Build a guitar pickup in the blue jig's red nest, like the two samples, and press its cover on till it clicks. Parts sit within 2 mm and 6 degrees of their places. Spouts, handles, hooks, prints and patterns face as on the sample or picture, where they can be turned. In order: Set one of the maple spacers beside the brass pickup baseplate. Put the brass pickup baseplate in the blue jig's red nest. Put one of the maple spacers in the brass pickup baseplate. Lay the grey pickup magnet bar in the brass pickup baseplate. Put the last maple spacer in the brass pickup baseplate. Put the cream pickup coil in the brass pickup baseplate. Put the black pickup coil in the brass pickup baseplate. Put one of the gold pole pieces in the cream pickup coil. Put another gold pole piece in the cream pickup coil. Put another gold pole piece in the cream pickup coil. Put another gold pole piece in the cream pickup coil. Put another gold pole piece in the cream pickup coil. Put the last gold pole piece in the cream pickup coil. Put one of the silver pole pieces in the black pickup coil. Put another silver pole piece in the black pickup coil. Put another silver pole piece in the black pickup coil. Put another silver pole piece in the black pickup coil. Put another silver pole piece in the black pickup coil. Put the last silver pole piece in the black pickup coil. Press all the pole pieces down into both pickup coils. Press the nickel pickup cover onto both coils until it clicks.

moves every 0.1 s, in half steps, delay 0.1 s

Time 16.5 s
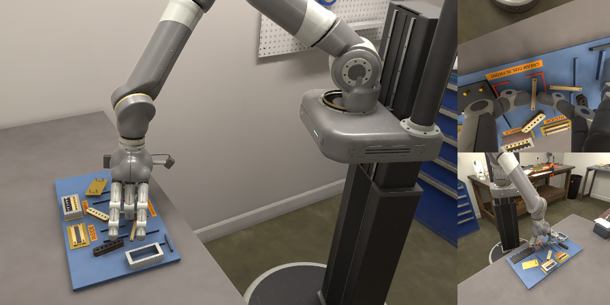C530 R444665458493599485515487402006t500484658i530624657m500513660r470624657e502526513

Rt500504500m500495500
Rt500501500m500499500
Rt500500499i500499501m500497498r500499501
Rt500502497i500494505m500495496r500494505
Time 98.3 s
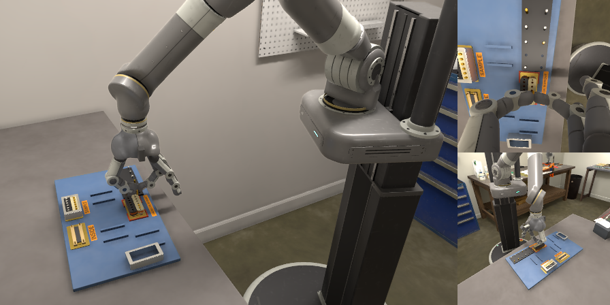C530 R448656465497600499591503542000t500488658i530596676m500508661r470595676e522520458

R503510487
R501512498
R500508500
hold
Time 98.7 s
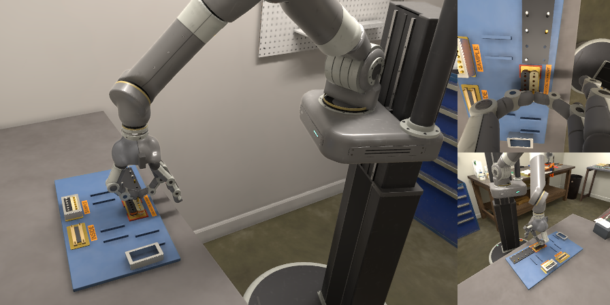C530 R449658463497600498591504541000t500488658i530596676m500508661r470595676e522521457

hold
R500502500
R498506500502500500500
R498508500
R500508500
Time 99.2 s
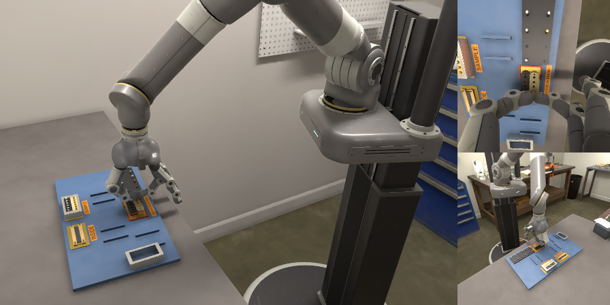C530 R448659463497600499591503541000t500488658i530596676m500508661r470595676e522522457

hold
hold
hold
R500508502t500515490m500476483
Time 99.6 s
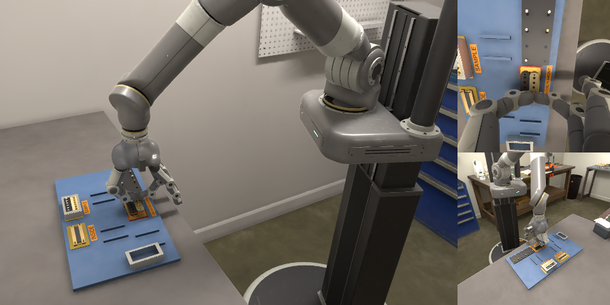C530 R448659463497600499591503541000t500488658i530596676m500509661r470595676e521522457

R500514502t500516489i500499500m500475482
R500518500m500474481
R500520500
R500520500
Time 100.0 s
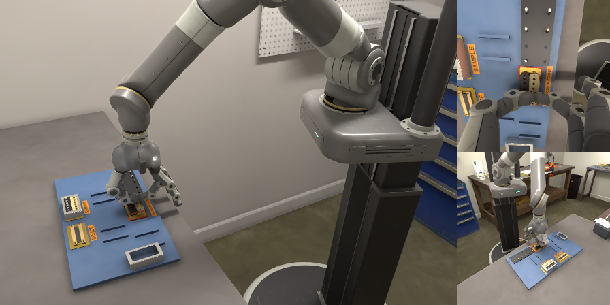C530 R448661464497600499591504541000t500488658i530594676m500509661r470595676e520523457

R500518500
hold
hold
R500506502t500509495m500486492
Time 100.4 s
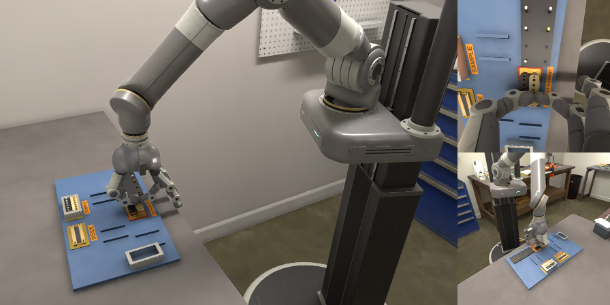C530 R448662463497600499591504541000t500488658i530594676m500509660r470595676e520523456

R500500502t500499500m500499500
R500498500t500498500m500501500
R500496500t500497500m500503500
R500490500t500496500i500509496m500506500r500508496
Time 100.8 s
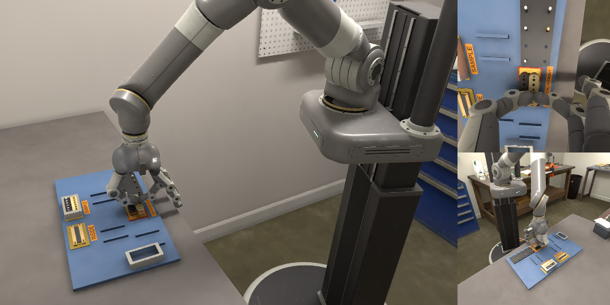C530 R448662463497600499591503541000t500487658i530594676m500510661r470595676e521523456

R499484504i500517491r500519490
R497482515i500520488r500520488
R492482529i500519487r500515490
R485488557i500513490m500500499r500510492
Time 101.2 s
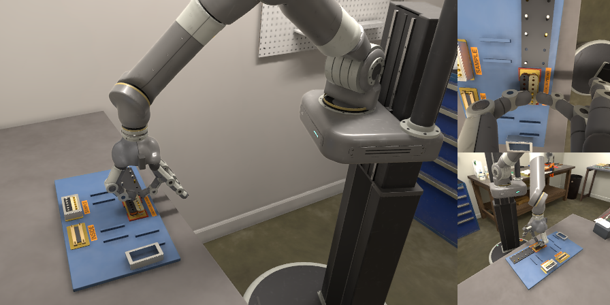C530 R448658467497600499591503541007t500484658i530616664m500514661r470614666e521521458

R478494581500498498500i500508493r500511491
R474500592i500503497r500505496e465502551
R476506590i500505496r500503497e464508549
R483516566e469514534
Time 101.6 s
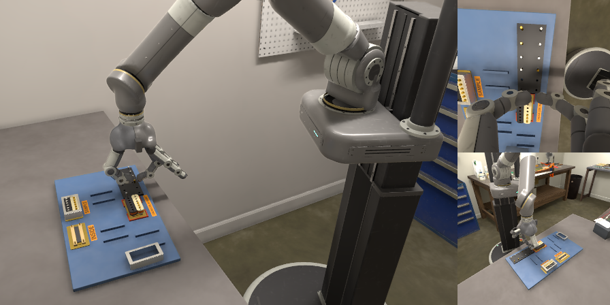C530 R442658486498600499591503542007t500484658i530621660m500514660r470623659e514521468

R489522540502500500500r500503497e476516520
R495522515502500500500i500501499
R499518504
R500514502
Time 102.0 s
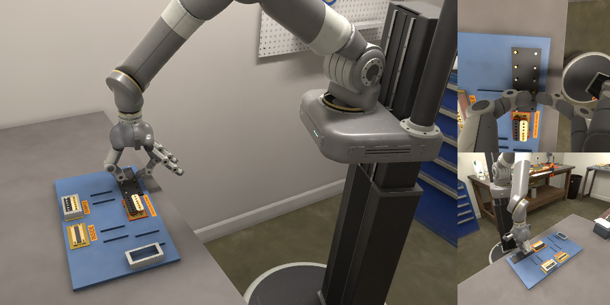C530 R441662491498600499591502542007t500484658i530624657m500514660r470622659e510525471

R500510500
hold
hold
hold
Rt500505499m500495500r500503497
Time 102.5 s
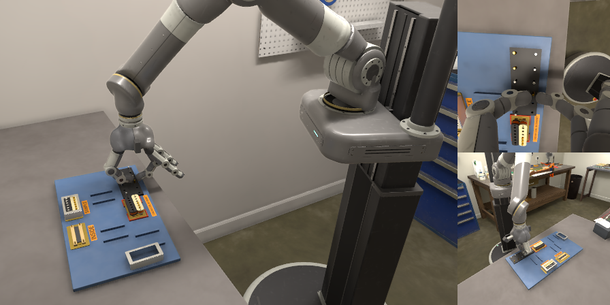C530 R441664491498600499591502542007t500484658i530624657m500514660r470622659e510525471

hold
Rt500505500m500495500
Rt500504500m500496500r500503497
Rt500499500m500499500
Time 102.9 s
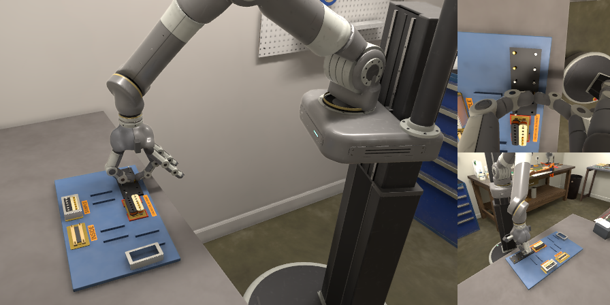C530 R441664491498600499591502542000t500488658i530624657m500509660r470621660e510525471

Rt500502498i500498502m500494497r500502498
Rt500507495i500495505m500487492r500499501
Rt500512493i500493506m500481488r500495504
R500498500i500492506r500493505
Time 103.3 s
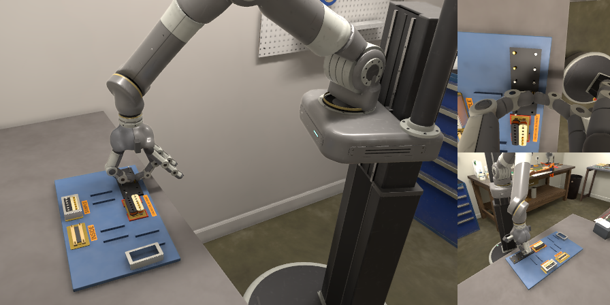C530 R441664491498600499591502542000t500488658i530620661m500509660r470619662e510525471

R500492500i500492506r500492506
R500484500i500492506m500481487r500492505
R500476500i500492505r500492505
R503474493i500492505r500493505
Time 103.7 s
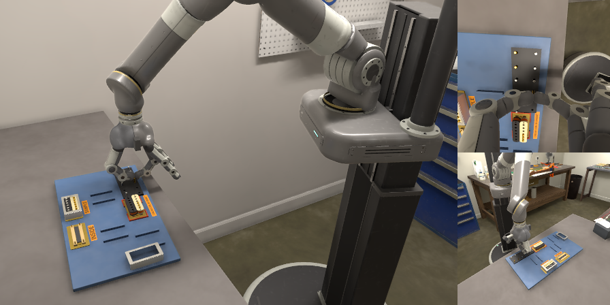C530 R441660491498600499591502542000t500488658i530610669m500509661r470608670e511523471

R506474482i500493505r500492504
R511476460i500492504r500496502
R516484435i500496502r500499500
R520492419499502502500i500500499r500497502
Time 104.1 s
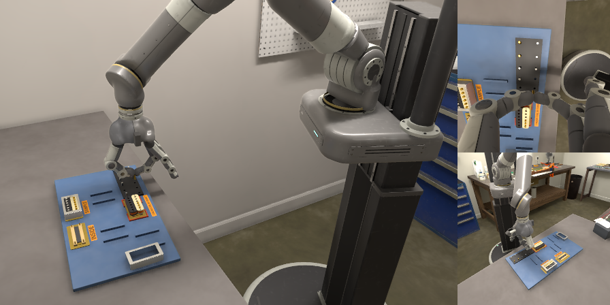C530 R443656482498600499591502542000t500488658i530600674m500509661r470602673e516520467

R521498415t500512492i500497501r500496502
R519504430
R512508454i500494503
R506510474i500495502r500498500
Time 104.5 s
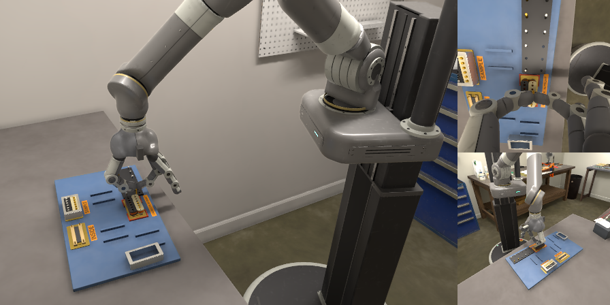C530 R447656467497600499591503541000t500488658i530598675m500509661r470598675e521520459

R502512491
R500510498r500497501
hold
R500500502
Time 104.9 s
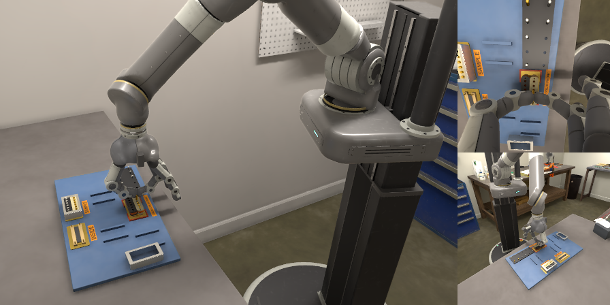C530 R447658466497600499591503541000t500488658i530594676m500509661r470595676e521521459

hold
hold
R500502500
R500506500
R500508500
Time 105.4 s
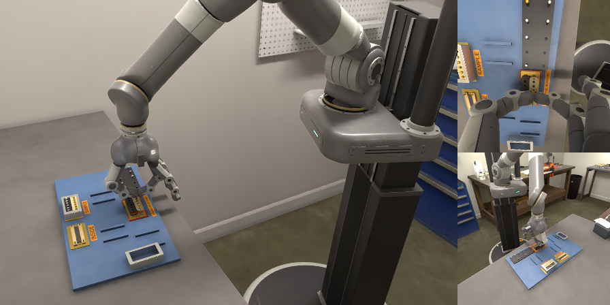C530 R447658466497600498591503541000t500488658i530594676m500509661r470594676e521521459

R500506500
hold
hold
R500508500t500515490i500501500m500476483
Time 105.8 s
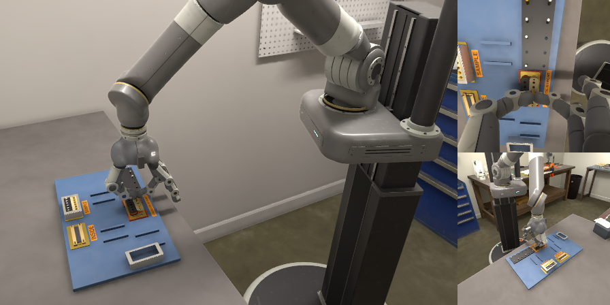C530 R447659466497600498591503541000t500488658i530594676m500509660r470594676e520522458

R500514500t500516489m500475482
R500518500m500474482
R500522500
R502522500
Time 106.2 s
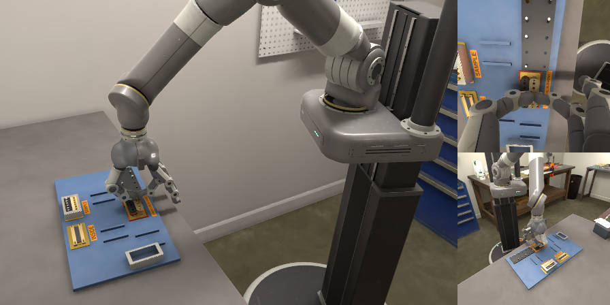C530 R447661466497600498591504541000t500488658i530595676m500509660r470594676e519523458

R502522500
hold
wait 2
R500506500t500508495m500486492
R500500500t500501500m500499500
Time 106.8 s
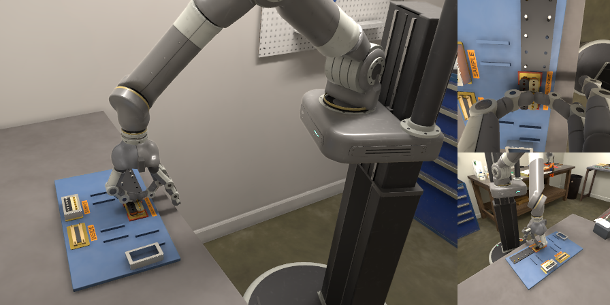C530 R447662466497600498591504541000t500488658i530595676m500509660r470594676e519523458

R500498500t500498500m500501500
R500496500t500497500m500503500
R500490500t500496500i500508496m500505500r500509496
R499484502i500517491r500517491
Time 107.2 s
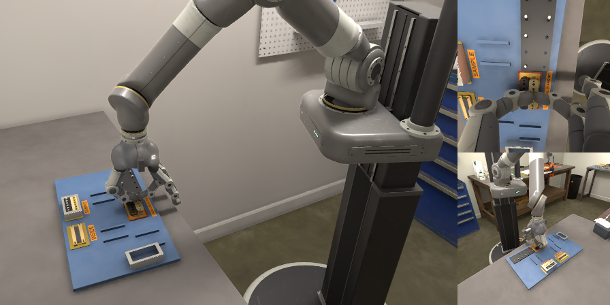C530 R447661466497600498591503541001t500486658i530595676m500510661r470595676e520522458

R494484512i500517490r500517490
R487486524i500516489r500516489
R472490546i500513490r500514489
R461494569i500510492r500511492
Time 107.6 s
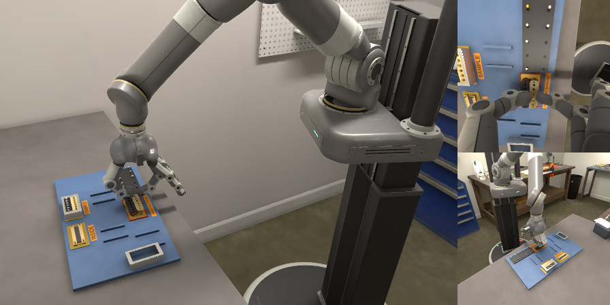C530 R445658469497600498591504541006t500484658i530616664m500514661r470615664e518522461

R450498586i500506495m500500499r500507495
R446500593i500504497
R449506588501498498500
R456510576
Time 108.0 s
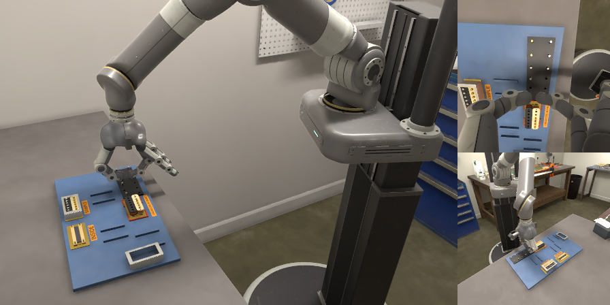C530 R434657488498600499591503541006t500484658i530624657m500514660r470624657e509527471

R469514552
R483518531
R493520512
R497518503
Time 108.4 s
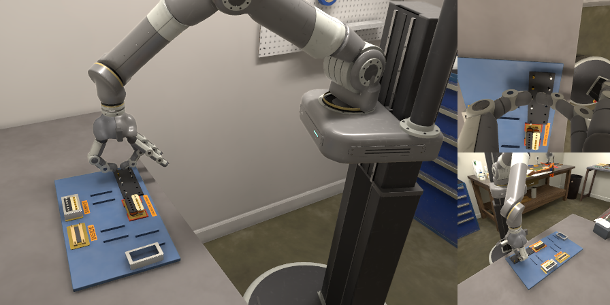C530 R428661498499600499591502542006t500484658i530625657m500514660r470624657e503532475

R500514500
R500510500
hold
hold
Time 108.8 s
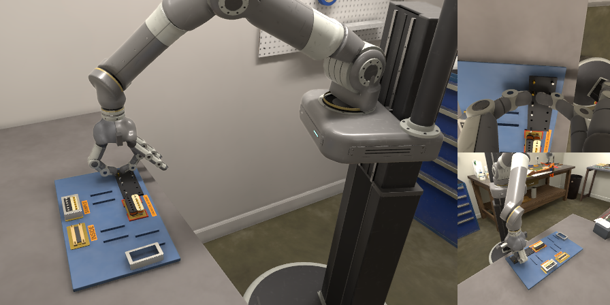C530 R428664499498600499591502542006t500484658i530625657m500514660r470624657e503533475

hold
Rt500504500m500496500
Rt500505500m500495500
Rt500505500
Rt500504500m500496500
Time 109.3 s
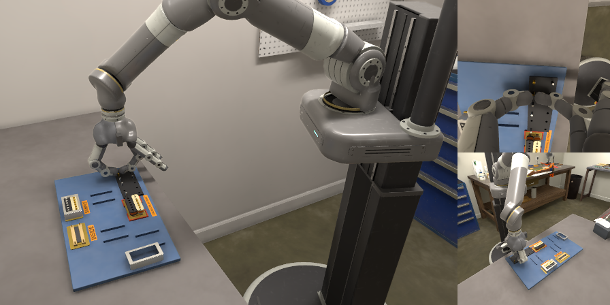C530 R428664498498600499591502542000t500487658i530625657m500510660r470624657e503533475

Rt500502498i500499501m500496498
Rt500506496i500496504m500489494r500496503
Rt500510493i500492507m500483489r500493506
Rt500511492i500492507m500482488r500493506
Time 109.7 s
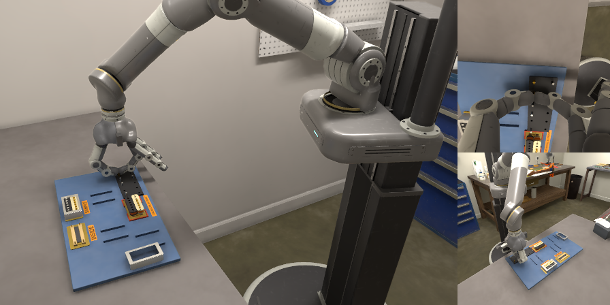C530 R428664498498600499591502542000t500489658i530623659m500509660r470622660e503533475

Rt500512492i500492507m500481488r500492506
R500496500i500492506r500492506
R500488500i500493505r500492506
R502480500i500496503r500492505
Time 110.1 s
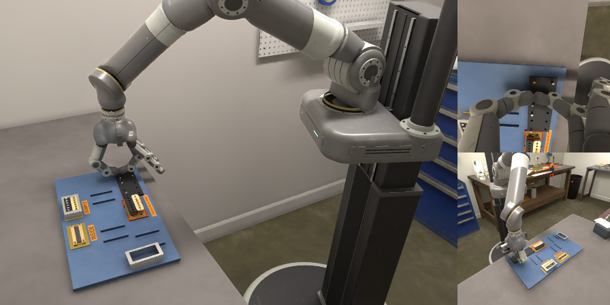C530 R428663498498600499591502542000t500489658i530611668m500509660r470612667e503532475

R502474500
R506474490
R513476478r500495503
R525480457r500494503
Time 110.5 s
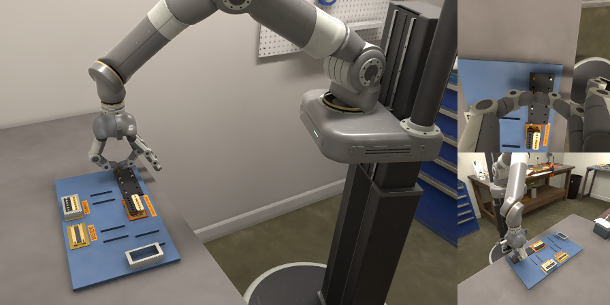C530 R429658497498600499591502542000t500489658i530608670m500509660r470605672e506528474

R537486440e535470473
R547494421499500502500
R552498414i500499500r500497501
R551500418r500496501
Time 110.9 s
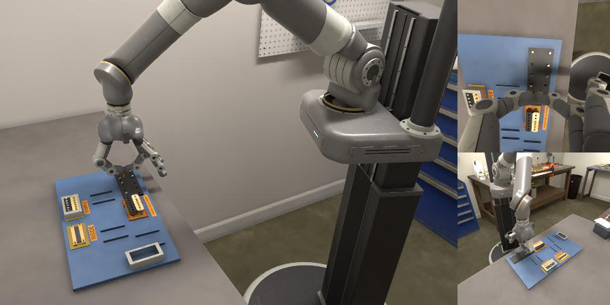C530 R438655482497600498591504542000t500489658i530608670m500509660r470599675e515522466

R543504430500502500500
R530508452i500495503r500498501
R516508472i500493504
R507510488
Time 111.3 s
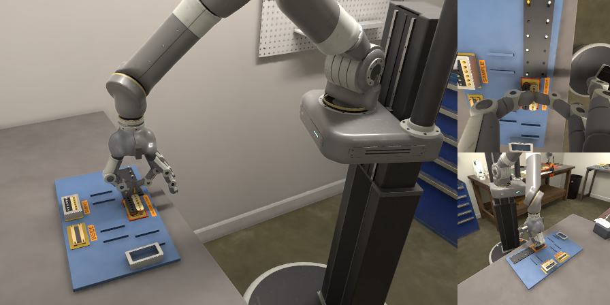C530 R446656469496600499591504541000t500489658i530605672m500509660r470595676e521520460

R501510496
R500506500i500498501
hold
hold
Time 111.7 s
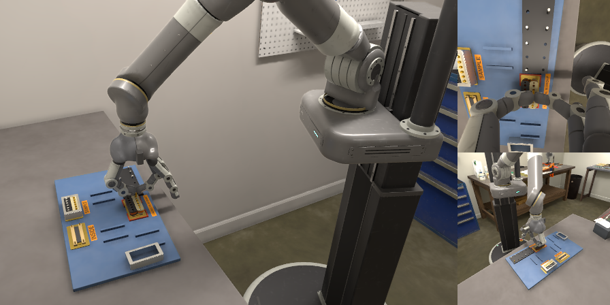C530 R446658468496600499591504541000t500489658i530600674m500509660r470595676e520521460

Ri500498501
hold
R500502500
R500506500499500502500
R498508500
R500506500
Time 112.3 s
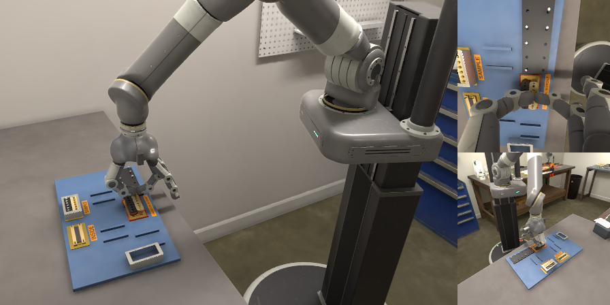C530 R446659468496600498591505541000t500489658i530598675m500509660r470595676e520521460

hold
hold
R500502500
hold
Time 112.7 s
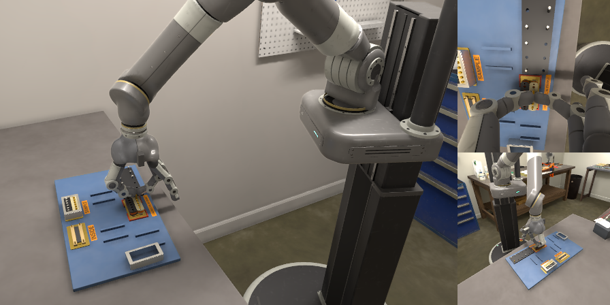C530 R446659468495600498591505541000t500489658i530598675m500509660r470595676e520521460

R500502500t500514491i500499500m500479486
R500508500t500515489m500476483
R500514500501500498500t500516489i500499500m500475482
R500518500i500498501
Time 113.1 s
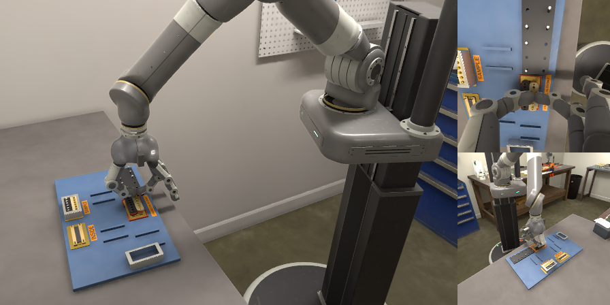C530 R446660468496600498591505541000t500489658i530597675m500509660r470595676e519522460

R500520500i500498501
R500520500
R500518500
hold
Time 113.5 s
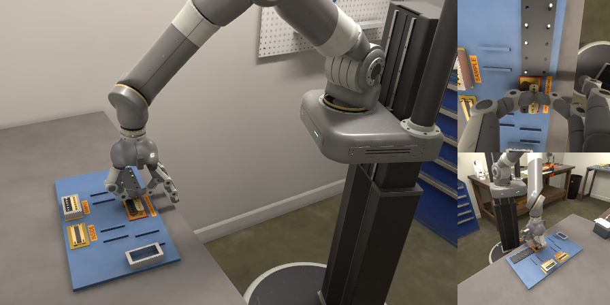C530 R446661468496600498591504541000t500489658i530595676m500509660r470595676e518523460

hold
hold
R502506500t500508495m500486492
R502500500t500501500m500499500
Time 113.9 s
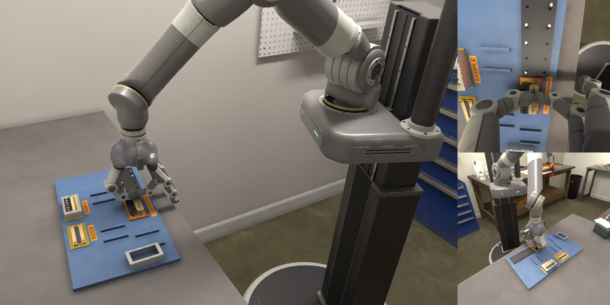C530 R446662468496600498591504541000t500489658i530595676m500509660r470595676e518523460

R502498500t500498500m500501500
R502496500t500497500m500503500
R500490500t500496500m500504500
R499486502i500512494r500512494
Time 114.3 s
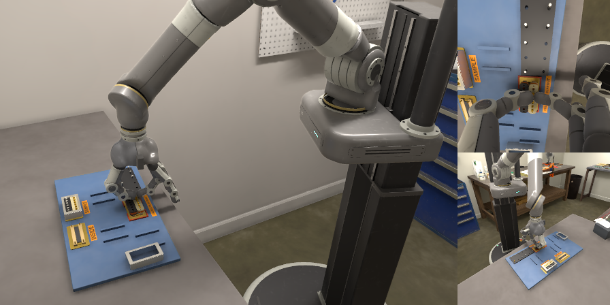C530 R446661468497600498591504541002t500486658i530595676m500512660r470595676e519522460

R494484510i500517491r500517491
R488488519i500516490m500501500r500520488
R478490538i500513491r500516489
R468494557i500511491r500513490
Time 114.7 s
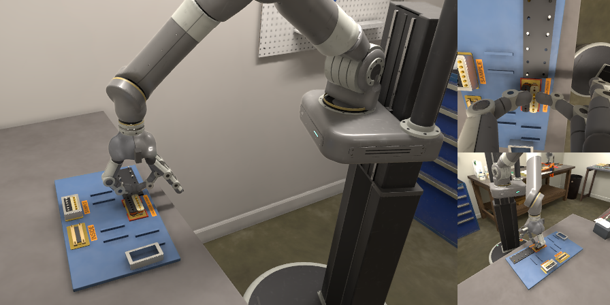C530 R444658472496600499591504541006t500485658i530614666m500513660r470616664e518522462

R459496571500498498500i500510492r500508493
R455498578i500507494
R454500583502500500500r500502498
R455502580
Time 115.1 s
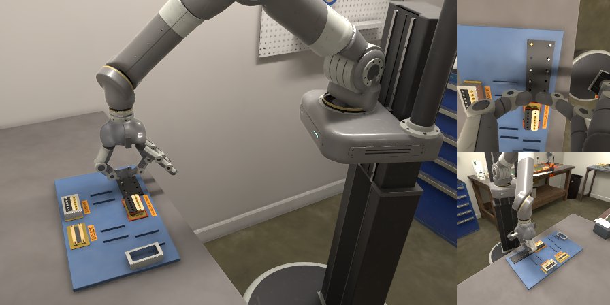C530 R434657489498600499591502542006t500485658i530624658m500514660r470624658e510526470

R457506572r500501499
R463510562500500500500
R476514545
R487516526
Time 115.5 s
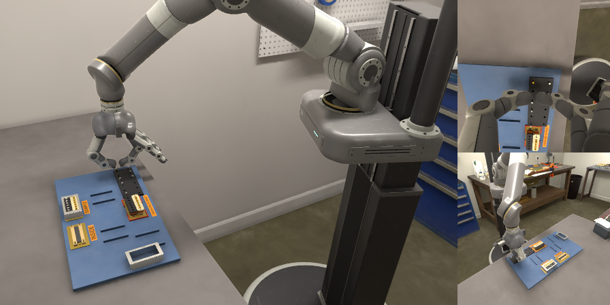C530 R426659503498600499591502542006t500484658i530624657m500514660r470624657e503532478

R494518510
R499518502
R500514500
R500510500
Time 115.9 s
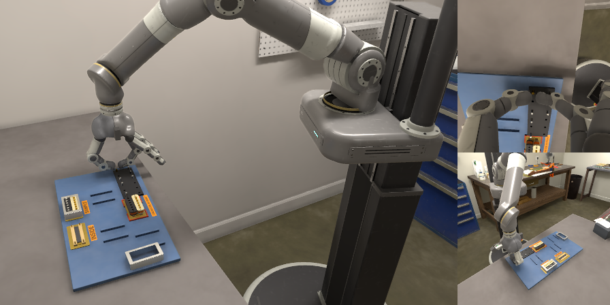C530 R425663504498600499591502542006t500484658i530624657m500514660r470624657e501534479

hold
hold
hold
Rt500504500m500496500
Rt500505500m500495500
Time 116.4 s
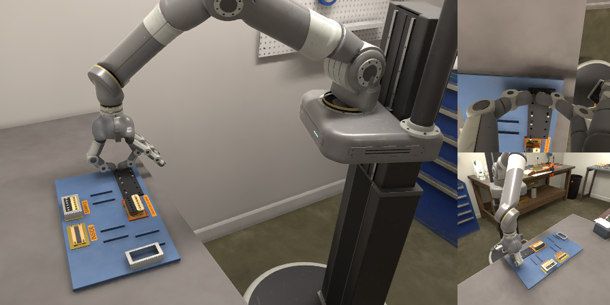C530 R425664504498600499591502542004t500485658i530624657m500513660r470624657e501534479

R500502500t500505500m500495500
Rt500500499m500499499
Rt500503498i500498502m500494497r500498502
Rt500507495i500494505m500488493r500494505
